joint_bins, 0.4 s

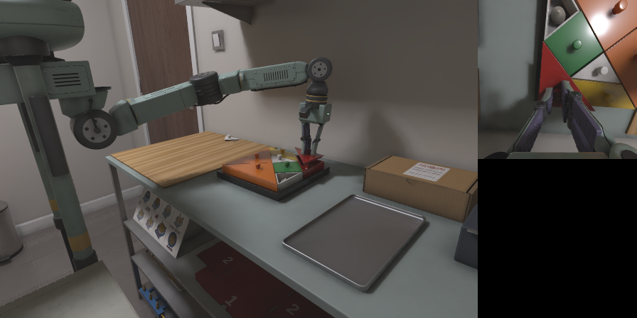R joints 7 102 92 55 78 101 109, 758 -356 90, -6 7 -100, -16 98 8, 13. Torso joints 619. Base. Camera 29 -857 369, 61 72 -33, 75 -66 -6

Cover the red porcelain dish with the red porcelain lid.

128 127 128 128 128 127 128 0 128 128 128 128
